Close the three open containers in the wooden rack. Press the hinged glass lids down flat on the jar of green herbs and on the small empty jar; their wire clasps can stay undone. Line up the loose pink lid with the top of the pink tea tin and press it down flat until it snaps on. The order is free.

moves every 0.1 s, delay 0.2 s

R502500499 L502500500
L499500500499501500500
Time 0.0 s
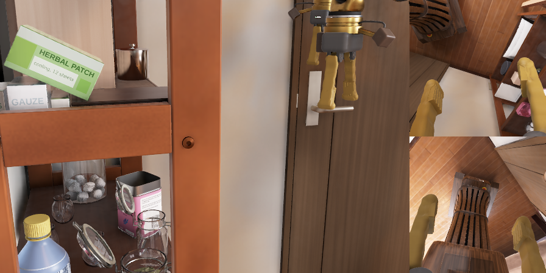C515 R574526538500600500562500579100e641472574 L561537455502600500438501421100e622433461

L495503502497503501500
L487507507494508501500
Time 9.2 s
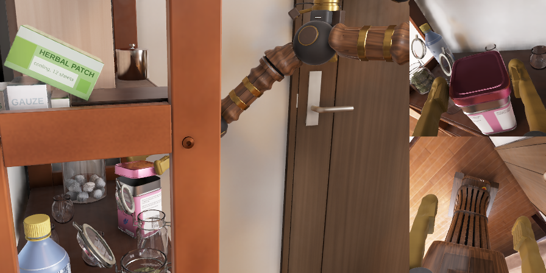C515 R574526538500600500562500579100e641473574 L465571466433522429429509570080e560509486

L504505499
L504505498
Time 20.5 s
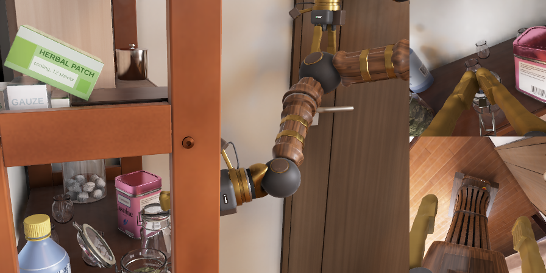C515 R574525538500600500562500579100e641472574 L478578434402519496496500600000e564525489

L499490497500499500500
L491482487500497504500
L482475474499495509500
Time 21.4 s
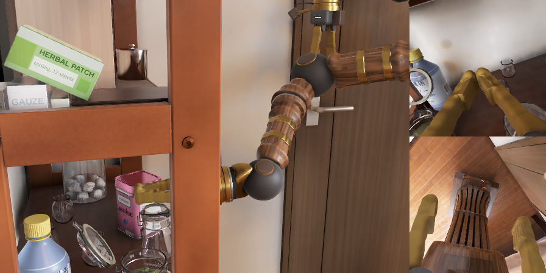C515 R574526538500600500562500579100e641472574 L465567418401503485485501599000e556527477

L475483461498492511500
L482487471499494508500
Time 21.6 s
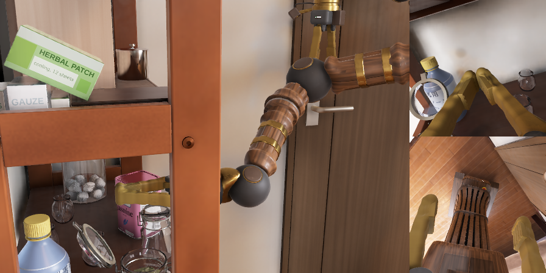C515 R574526538500600500562500579100e641472574 L459563409402495479479501598000e553528470

L491491483
L497495491500498502500
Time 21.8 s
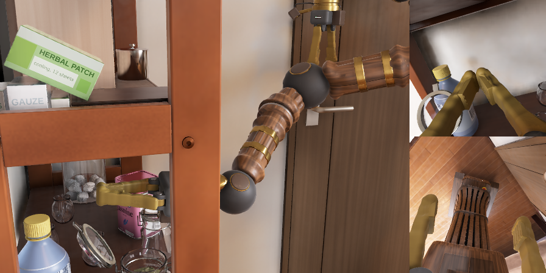C515 R574526538500600500562500579100e641472574 L455561403404489475474501597000e551530465

hold
hold
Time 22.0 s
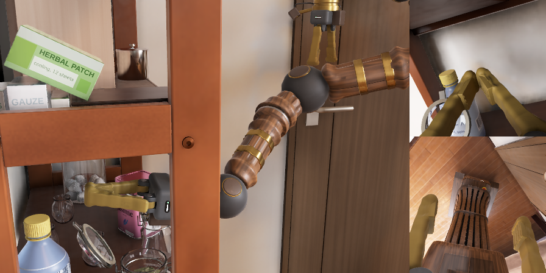C515 R574526538500600500562500579100e641472574 L453560401405486473472500596000e551530464

hold
L500498492500500500516
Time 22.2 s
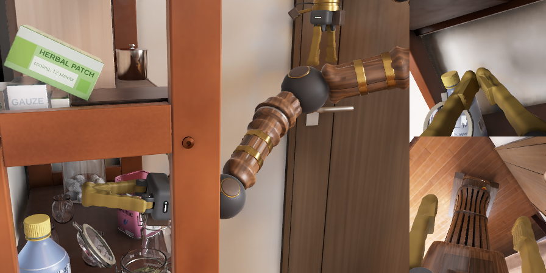C515 R574526538500600500562500579100e641472574 L453560400405486472472500596000e551530464

L497498482500500499500
L494497469
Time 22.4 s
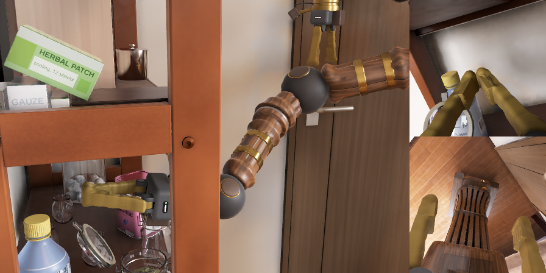C515 R574526538500600500562500579100e641472574 L453560400405486472472500596000e550530463

L493497460501500498500
L493496461501500498500
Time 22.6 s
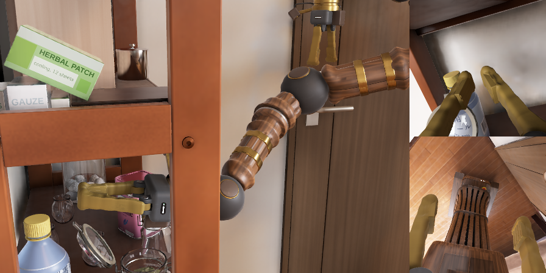C515 R574526538500600500562500579100e641472574 L451559396405487472472500596016e549531460

L495497467501500498500
L496503478500500498500
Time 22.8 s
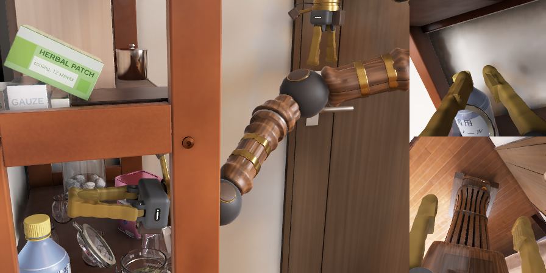C515 R574526538500600500562500579100e641472574 L450559389405488472472500596016e548531454

L496509488501500497500
L497511495501500497500
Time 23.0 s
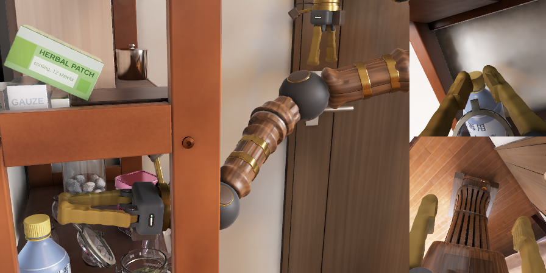C515 R574526538500600500562500579100e641472574 L449559385405489472472500596016e547532450

L499508498501500497500
L500504499501500497500
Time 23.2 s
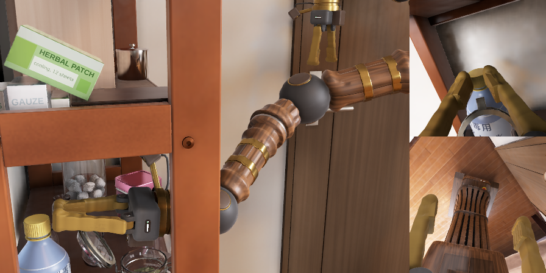C515 R574526538500600500562500579100e641472574 L448561384404491472472500596016e547533448

hold
hold
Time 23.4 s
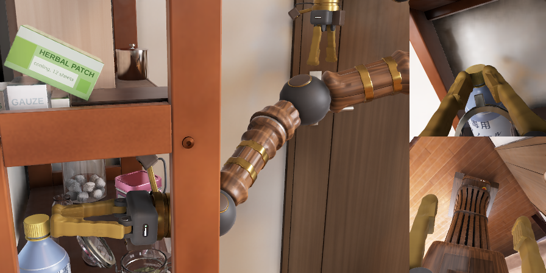C515 R574526538500600500562500579100e641472574 L447563384404493472472500596016e547533448

L502498499500500499500
hold
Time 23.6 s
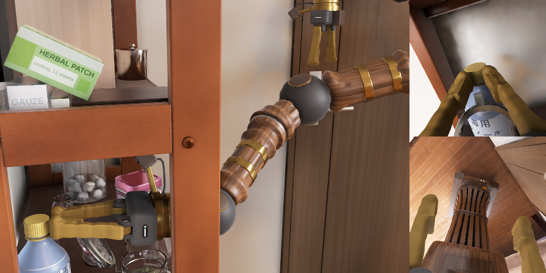C515 R574526538500600500562500579100e641472574 L447563384404494472472500596016e547532448

L502498499500500500484
hold
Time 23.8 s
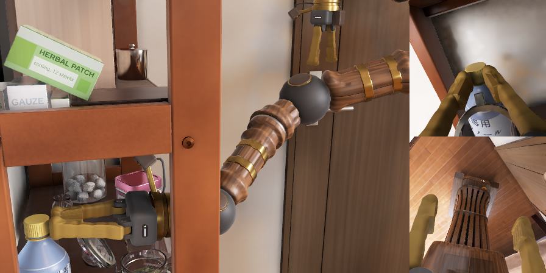C515 R574526538500600500562500579100e641472574 L447563383404495472472500596016e547532448

hold
hold
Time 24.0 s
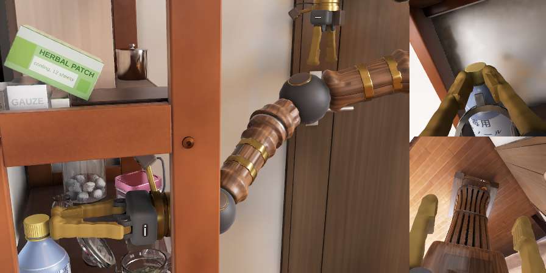C515 R574526538500600500562500579100e641472574 L447563383404495472472500596006e547532448

hold
L504498500
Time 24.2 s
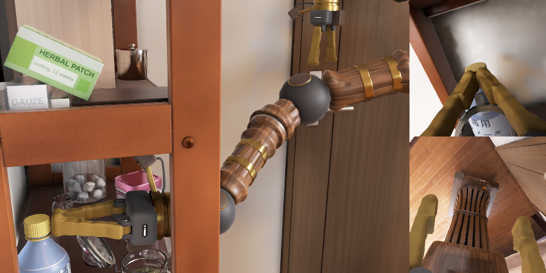C515 R574526538500600500562500579100e641472574 L447563383404494472472500596000e547532448

L506497501
L510494502
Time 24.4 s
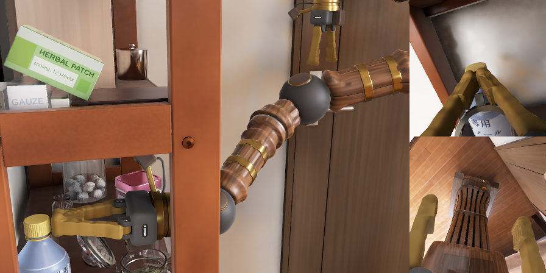C515 R574526538500600500562500579100e641472574 L447563383404494472472500596000e547532448

L512490503500500501500
L515488504499500503500
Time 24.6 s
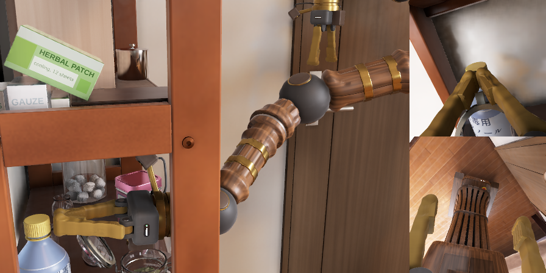C515 R574526538500600500562500579100e641472574 L448562384404494472472500596000e547532449

L517487504498500506500
L518488505498500507500
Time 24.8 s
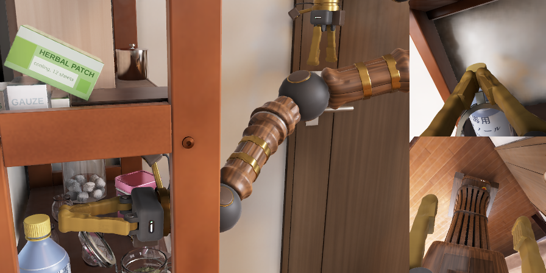C515 R574526538500600500562500579100e641472574 L450561385404494472472500596000e547531451

L520490505498500507500
L521491506498500506500
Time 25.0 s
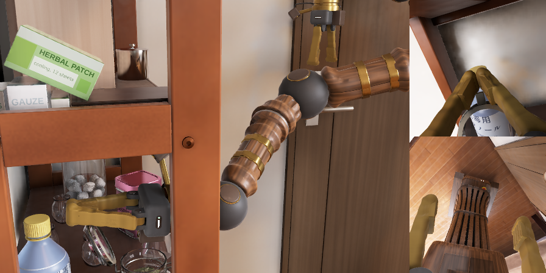C515 R574526538500600500562500579100e641472574 L453559385404490472472500596000e548531454

L521493506499500505500
L521495506499500504500
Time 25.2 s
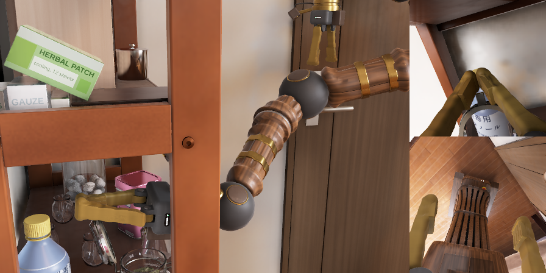C515 R574526538500600500562500579100e641472574 L456558387405486473472500596000e548531456

L519497505
L514498503
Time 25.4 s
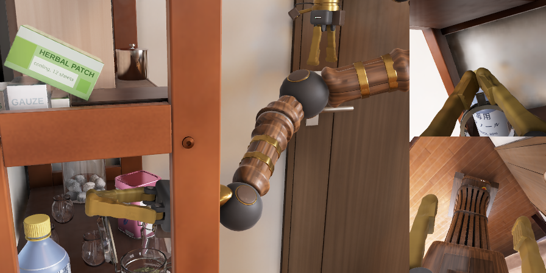C515 R574526538500600500562500579100e641472574 L460557388405484473472500596000e549532458

hold
hold
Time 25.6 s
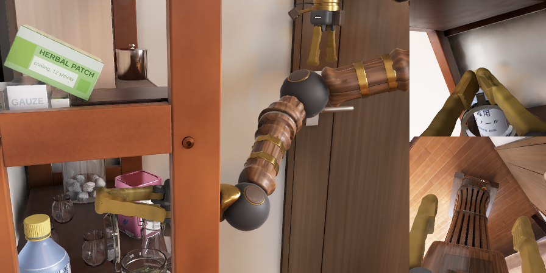C515 R574526538500600500562500579100e641472574 L462557389405483473472500596000e550532460

hold
hold
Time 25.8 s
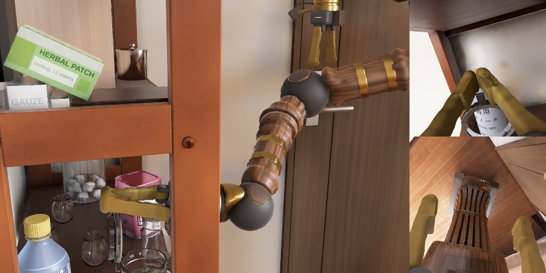C515 R574526538500600500562500579100e641472574 L463557389405483473472500596000e550532460

L507500501
L513503503501499498500
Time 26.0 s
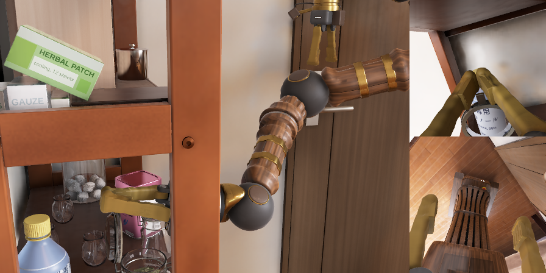C515 R574526538500600500562500579100e641472574 L463557389405483473472500596000e550532460

L518505505502499495500
L520507506502500492500
